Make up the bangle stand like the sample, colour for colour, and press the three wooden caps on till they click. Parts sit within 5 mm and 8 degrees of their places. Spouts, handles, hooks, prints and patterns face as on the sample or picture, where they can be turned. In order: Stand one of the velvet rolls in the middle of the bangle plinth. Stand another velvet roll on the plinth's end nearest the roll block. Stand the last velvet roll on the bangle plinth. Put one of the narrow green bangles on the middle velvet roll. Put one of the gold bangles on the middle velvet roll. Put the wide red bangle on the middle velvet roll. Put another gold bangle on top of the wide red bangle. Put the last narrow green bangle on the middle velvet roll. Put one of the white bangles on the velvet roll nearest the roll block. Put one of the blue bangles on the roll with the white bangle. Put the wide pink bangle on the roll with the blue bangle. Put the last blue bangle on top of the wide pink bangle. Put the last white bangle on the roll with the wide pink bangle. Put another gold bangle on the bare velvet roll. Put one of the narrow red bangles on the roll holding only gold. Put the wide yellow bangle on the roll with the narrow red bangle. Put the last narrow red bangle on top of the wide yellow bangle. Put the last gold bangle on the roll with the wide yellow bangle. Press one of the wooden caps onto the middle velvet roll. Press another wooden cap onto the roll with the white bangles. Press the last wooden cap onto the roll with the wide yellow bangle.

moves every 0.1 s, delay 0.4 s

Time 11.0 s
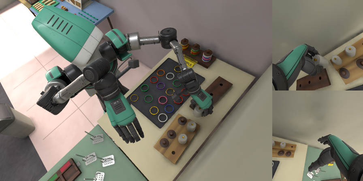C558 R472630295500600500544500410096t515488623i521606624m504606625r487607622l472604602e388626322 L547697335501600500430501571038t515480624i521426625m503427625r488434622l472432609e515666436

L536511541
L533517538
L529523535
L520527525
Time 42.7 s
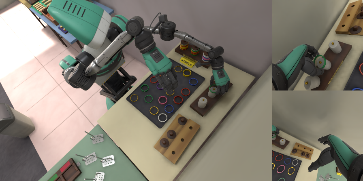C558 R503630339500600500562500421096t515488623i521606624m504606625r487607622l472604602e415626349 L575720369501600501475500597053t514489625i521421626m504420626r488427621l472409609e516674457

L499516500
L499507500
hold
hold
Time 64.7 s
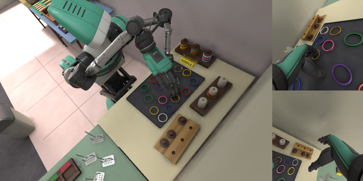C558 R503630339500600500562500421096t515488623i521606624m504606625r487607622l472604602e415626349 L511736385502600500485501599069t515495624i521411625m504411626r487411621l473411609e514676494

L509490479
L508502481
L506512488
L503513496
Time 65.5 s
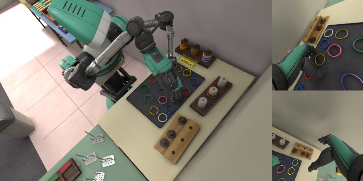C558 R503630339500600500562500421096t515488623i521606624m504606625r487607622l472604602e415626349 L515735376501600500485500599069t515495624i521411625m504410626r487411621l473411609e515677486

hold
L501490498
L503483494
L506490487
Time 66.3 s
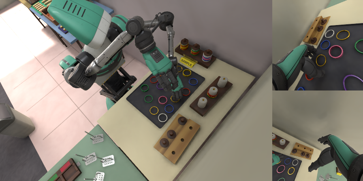C558 R503630339500600500562500421096t515488623i521606624m504606625r487607622l472604602e415626349 L516732374502600500485501599069t515495624i521411625m504410626r487411621l473411609e516677483

hold
hold
L500500500
hold
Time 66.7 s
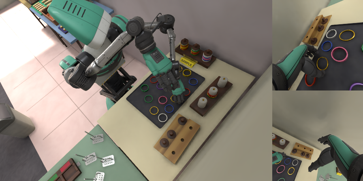C558 R503630339500600500562500421096t515488623i521606624m504606625r487607622l472604602e415626349 L518736370501600500485500599069t515495624i521411625m504410626r487411621l473411609e516679480

hold
L500500501
hold
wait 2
L501508501499500500500t500494500i500505500m500505499r500505500l500503500e500499501
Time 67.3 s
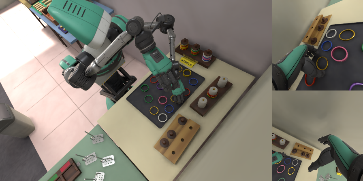C558 R503630339500600500562500421096t515488623i521606624m504606625r487607622l472604602e415626349 L518736370501600500485501599069t515495624i521411625m504410626r487411621l473411609e516679480

L501516502498500500500l500503500
L501517502498500501500t500494500i500505500m500505500r500505500l499502500
L500513501t500494500i500505500m500505500r500505500l499498499
L500506500i500505500m500505500r500505500l499497498
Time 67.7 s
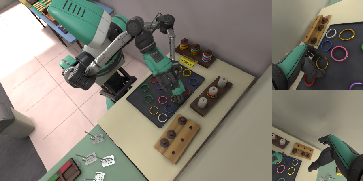C558 R503630339500600500562500421096t515488623i521606624m504606625r487607622l472604602e415626349 L518738371502600499485501599064t515493624i521414625m504413625r487413621l473414610e516679480

L499504500i500505500m500505500r500505500l499495498
Lt500499500i500501500m500505500r500505500l499492498
Lm500505500r500505500
L500504501501500500500t501497500i500501500m499500500r500504500
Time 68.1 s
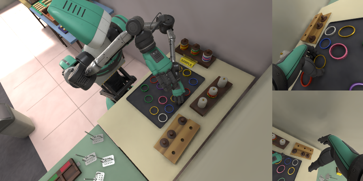C558 R503630339500600500562500421096t515488623i521606624m504606625r487607622l472604602e415626349 L518742371501600497485503599056t515489624i521419625m504418625r487419621l473418611e516680481

L500503501502500500500m500499500
L500499501
L501493501500500500500t500497500
L502480500499499500500i500502500
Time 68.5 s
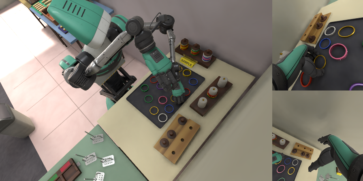C558 R503630339500600500562500421096t515488623i521606624m504606625r487607622l472604602e415626349 L518742371501600498485502599054t515490624i521420626m504422625r487424622l472410609e516680480

L505468499
L514460499500498500500
L526458499
L537462498500498500500
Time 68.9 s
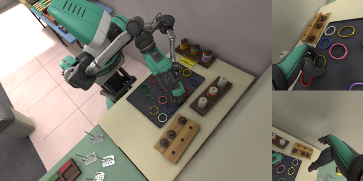C558 R503630339500600500562500421096t515488623i521606624m504606625r487607622l472604602e415626349 L519737371501600498484502599054t515489624i521420626m504420625r487425622l472410609e516679481

L545470497500498500500e502488492
L550477497500497500500
L552482498
L553485498500498499500
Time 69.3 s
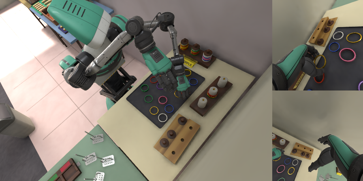C558 R503630339500600500562500421096t515488623i521606624m504606625r487607622l472604602e415626349 L528722371501600498482502598054t515489624i521420626m504420625r487425622l472410609e517674480

L553487498500497499500
L552489497
L549493497500498499500
L542499498500498499500
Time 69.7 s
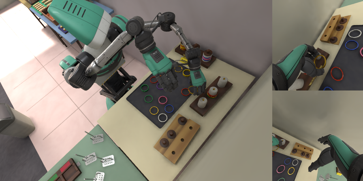C558 R503630339500600500562500421096t515488623i521606624m504606625r487607622l472604602e415626349 L550714370500600499479501598054t515489624i521420626m504420625r487425622l472410609e517672474

L532504499500498499500
L518509500
L506509500
L501506500
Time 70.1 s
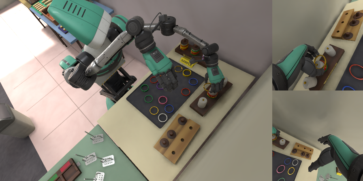C558 R503630339500600500562500421096t515488623i521606624m504606625r487607622l472604602e415626349 L570711370500600499476501597054t515489624i521420626m504420625r487425622l472410609e517671462

hold
hold
hold
hold
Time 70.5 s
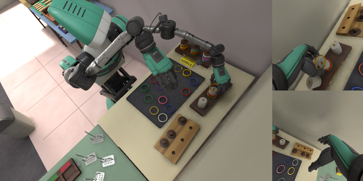C558 R503630339500600500562500421096t515488623i521606624m504606625r487607622l472604602e415626349 L575715370501600499475501597054t515489624i521420626m504420625r487425622l472410609e516672457

L500507501
L500515501501500499500e500502500
L500522500
L500524500
L500522500
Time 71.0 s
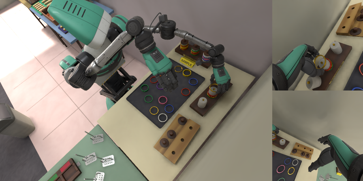C558 R503630339500600500562500421096t515488623i521606624m504606625r487607622l472604602e415626349 L575716370501600499475501597054t515489624i521420626m504420625r487425622l472410609e516673458

L500514500
L500506500
hold
hold
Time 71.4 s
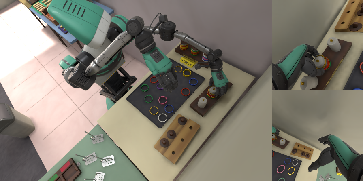C558 R503630339500600500562500421096t515488623i521606624m504606625r487607622l472604602e415626349 L575725370502600500475500597054t515489624i521420626m504420625r487425622l472410609e516676457

hold
Lt499498500i500501500
Lt500499500
L500499500t500501500i500499500m500499500r500499500
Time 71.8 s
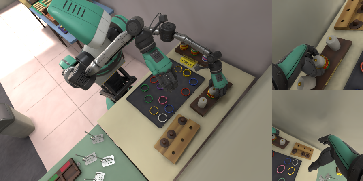C558 R503630339500600500562500421096t515488623i521606624m504606625r487607622l472604602e415626349 L575727370502600500475500597054t515489624i521420626m504420625r487425622l472410609e515676457

Lt500502500i500498500m500498500r500498500l500499499
Lt500502500i500497500m500497500r500497500l500498499
L500498500t500503500i500497500m500497500r500497500l500497499
L499490500t500506500i500493500m500492500r500488500l500493498
L498479500t500504500r500488500
L490467501m500495500l500497499
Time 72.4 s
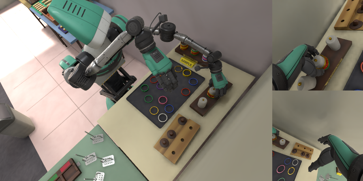C558 R503630339500600500562500421096t515488623i521606624m504606625r487607622l472604602e415626349 L575727370502600500475500597058t515491624i521418626m504418625r487423622l473411609e515676457

L479462501500501500500l500499500
L464472503500502500500l500501500e505487529
L451488504l500503501
L444501505500502501500
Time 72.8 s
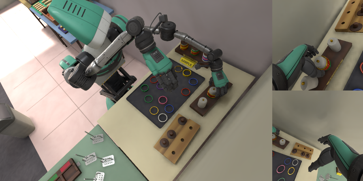C558 R503630339500600500562500421096t515488623i521606624m504606625r487607622l472604602e415626349 L572717370502600500475501597069t514495624i521411626m504411625r487411622l473406607e516674459

L443508504l500502501
L444512503
L444513504501502501500l499500500
L445512504
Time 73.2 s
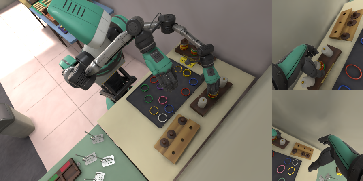C558 R503630339500600500562500421096t515488623i521606624m504606625r487607622l472604602e415626349 L555712371503600500477501597069t514495624i521411626m504411625r487411622l473408608e517670472

L444512504500502501500l500499500e499500510
L444512504500502501500e500500507
L445511504e500502503
L446512504500502501500e500504499
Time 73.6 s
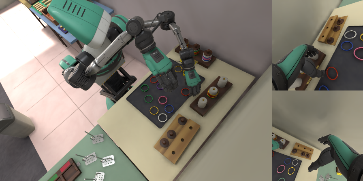C558 R503630339500600500562500421096t515488623i521606624m504606625r487607622l472604602e415626349 L532717372502600500479501598069t514496624i521411626m504411625r487411622l472409609e517672480

L445511503500502500500
L444512504
L445513504500502500500
L448514504
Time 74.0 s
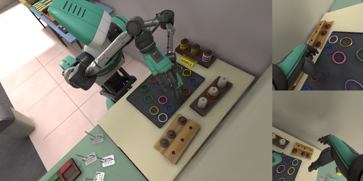C558 R503630339500600500562500421096t515488623i521606624m504606625r487607622l472604602e415626349 L506722373502600499482501598069t514495624i521411626m504411625r487411622l473410609e517672482

L451516503
L460517503501501501500
L471518502
L484515501500501500500e498506491
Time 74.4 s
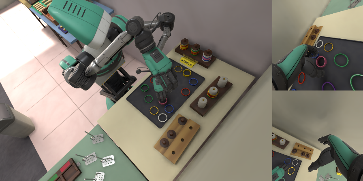C558 R503630339500600500562500421096t515488623i521606624m504606625r487607622l472604602e416626349 L486727374502600499484502599069t514495624i521411626m504411625r487411622l473410609e517676477

L494512501
hold
L500503500
hold
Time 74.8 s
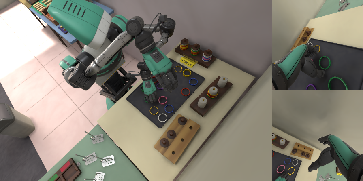C558 R503630339500600500562500421096t515488623i521606624m504606625r487607622l472604602e415626349 L473735374502600499485501599069t514496624i521411626m504411625r487411622l473410609e516681471

L500500500
L500501501t501496501i500502500m500503500r500503500l500502500
L500507500500500501500t501494501i500504500m500505500r500505500l500505500
L500515500499500501500t500494500m500505500r500505500l500504500
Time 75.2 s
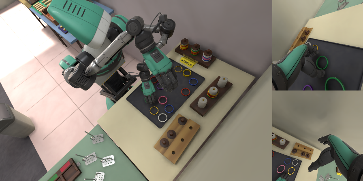C558 R503630339500600500562500421096t515488623i521606624m504606625r487607622l472604602e415626349 L473736374502600499485501599069t514496624i521411626m504411625r487411622l473410609e516681471

L501516500i500504500m500505500r500505500l499500499
L500512500t500497500i500504500m500505500r500505500l499497498
L500506500t500496500i500504500m500505500r500505500l499497498
Li500505500m500505500r500505500l499492498
Li500505500m500505500r500505500
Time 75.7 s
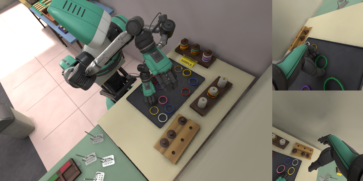C558 R503630339500600500562500421096t515488623i521606624m504606625r487607622l472604602e415626349 L473741374501600498485502599058t515489624i521415626m504416625r487416622l474418611e516684472

L500503500t501500500i500501500m500505500r500505500
L500498500t501499500i500501500m500501500
L502492501t501495500i500502500
L511482500t500494500m500499500
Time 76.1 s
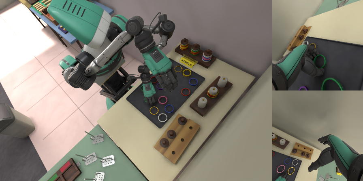C558 R502630339500600500562500421096t515488623i521606624m504606625r487607622l472604602e415626349 L473742374501600498485502599054t514489624i521419626m504420625r487422622l473414610e516684472

L523476498t500494500m500501500
L536476497
L547478497i500503500e502481518
L552481497
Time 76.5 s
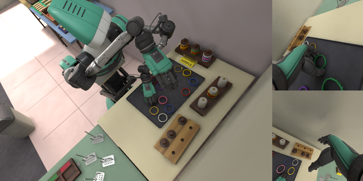C558 R503630339500600500562500421096t515488623i521606624m504606625r487607622l472604602e415626349 L474740374501600498485502599054t515489624i521420626m504421626r487426622l472410609e516682473

L554484496
L554485496
L553485496
L553485497
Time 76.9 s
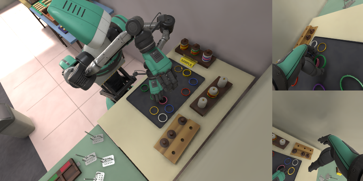C558 R503630339500600500562500421096t515488623i521606624m504606625r487607622l472604602e415626349 L490730374501600498485502599053t515488625i521420626m504420626r487426622l472410609e517675480

L554486497
L554486496e501494494
L553486496e501494491
L553486497e501496488
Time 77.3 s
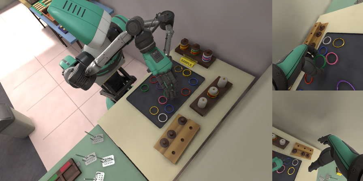C558 R503630339500600500562500421096t515488623i521606624m504606625r487607622l472604602e415626349 L513724372501600499485501599053t515488625i521420626m504420626r487426622l472410609e516673482

L553486497e501497484
L554486496
L554486496t499496499m500502499
L553488497
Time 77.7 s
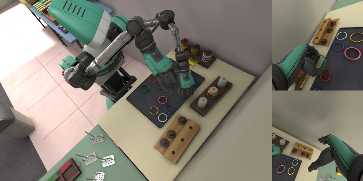C558 R503630339500600500562500421096t515488623i521606624m504606625r487607622l472604602e415626349 L535718371501600499485501599053t515488625i521420626m504420626r487426622l472410609e517671479

L550491497
L542498497
L533504498
L519508500
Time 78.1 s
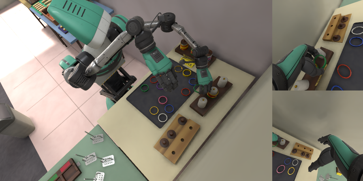C558 R503630339500600500562500421096t515488623i521606624m504606625r487607622l472604602e415626348 L558713370500600499485501599053t514488624i521420626m504421625r487426622l472410609e517670468

L507508500
L501506501
hold
hold
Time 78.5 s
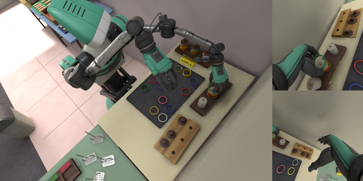C558 R503630339500600500562500421096t515488623i521606624m504606625r487607622l472604602e415626349 L574712370500600499485501599053t514489624i521420626m504421625r487426622l472410609e515670455

hold
L500507500501500499500
L500514500
L500520500
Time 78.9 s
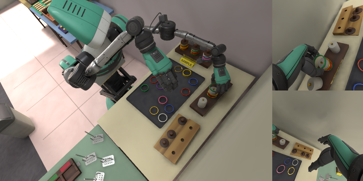C558 R503630339500600500562500421096t515488623i521606624m504606625r487607622l472604602e415626349 L575715370501600499485501599053t514489624i521420626m504421625r487426622l472410609e515671455

L500520500t501495500
L500516500
L500510500
hold
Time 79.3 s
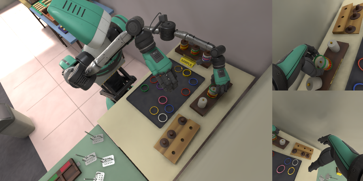C558 R503630339500600500562500421096t515488623i521606624m504606625r487607622l472604602e415626349 L575718370502600500485500599053t514489624i521420626m504421625r487426622l472410609e515673454

hold
hold
hold
hold
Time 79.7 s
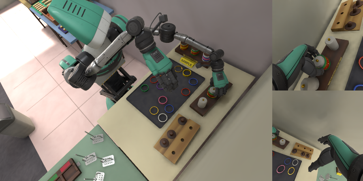C558 R503630339500600500562500421096t515488623i521606624m504606625r487607622l472604602e415626349 L575725370501600500485500599053t514489624i521420626m504421625r487426622l472410609e515676454

Lt500498500i500501500m500501500
Lt499500500i500501500m500501500
Lt500501500i500499500m500499500r500499500l500499500
Lt500502500i500498500m500498500r500498500l500498499
Lt500502500i500497500m500497500r500497500l500497499
L500497500t500503500i500497500m500497500r500496500l500496499
L499488500500501500500t501506500i500492500m500492500r500488500l499493497
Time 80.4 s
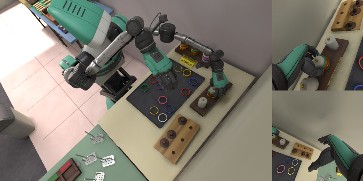C558 R503630339500600500562500421096t515488623i521606624m504606625r487607622l472604602e415626349 L575725370502600500485500599054t514489624i521420626m504421625r487426622l472410609e515676454

L497478499500503500500t501504500r500488500l500495498
L487471496500509500500l500497499e502486499
L475469491500515500500i500499499r500496500l500499500e501485499
L462478487500519500500l500502501
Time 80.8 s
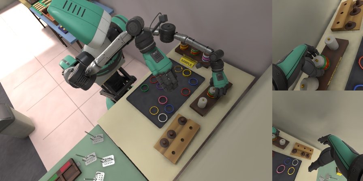C558 R503630339500600500562500421096t515488623i521606624m504606625r487607622l472604602e415626349 L575722370502600500486500599065t514494624i522413626m504414625r487417622l473407608e515675454

L454491484500520500500l500503501
L451503483501520500500l500503501
L451508482501520501500
L451510482500520501500
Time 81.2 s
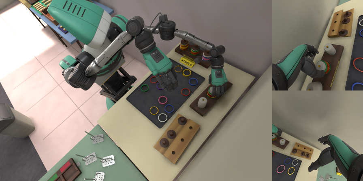C558 R503630339500600500562500421096t515488623i521606624m504606625r487607622l472604602e415626349 L566712366502600500504500600069t515495624i522411625m504411625r487411622l473405607e515670454

L451510483500520501500l500501501e497505491
L451511483500520500500e496504488
L451510483500520500500e495505484
L451511482500520501500e492507481
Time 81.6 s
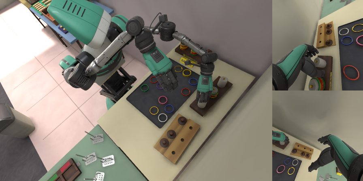C558 R503630339500600500562500421096t515488623i521606624m504606625r487607622l472604602e415626349 L545714358502600500533499594069t515496624i522411625m504411625r487411622l473408608e515673453

L452511483500520501500l500498499e491507479
L452511483500520500500
L452513483500520500500
L454516483500520501500l499497499
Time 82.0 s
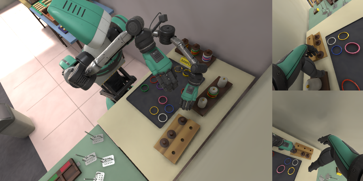C558 R503630339500600500562500421096t515488623i521606624m504606625r487607622l472604602e415626349 L523720350502600500562499579069t515496624i522411625m504411625r487411622l473411609e513675447

L457520485500519501500
L466524488500516500500
L477525492500512500500
L489521497500506500500
